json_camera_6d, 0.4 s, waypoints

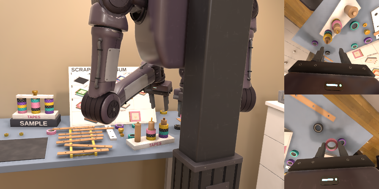R 198 97 1281, -4 97 23, 80 17 -58, 40. L 75 51 1177, 12 86 50, -88 -14 45, 50. Base. Camera 472, 4 -97 -23
{"right": {"position": [0.198, 0.097, 1.281], "rotation": [0.604, -0.162, 0.780, 0.796, 0.171, -0.581], "gripper": 0.040}, "left": {"position": [0.075, 0.051, 1.177], "rotation": [-0.454, 0.498, -0.739, -0.883, -0.141, 0.447], "gripper": 0.050}, "base": [0.000, 0.000, 0.000]}

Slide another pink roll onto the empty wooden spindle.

{"right": {"position": [0.195, 0.080, 1.275], "rotation": [0.603, -0.161, 0.781, 0.797, 0.161, -0.583], "gripper": 0.036}, "left": {"position": [0.062, 0.041, 1.176], "rotation": [-0.454, 0.482, -0.750, -0.884, -0.137, 0.447], "gripper": 0.050}, "base": [0.000, 0.000, 0.000]}
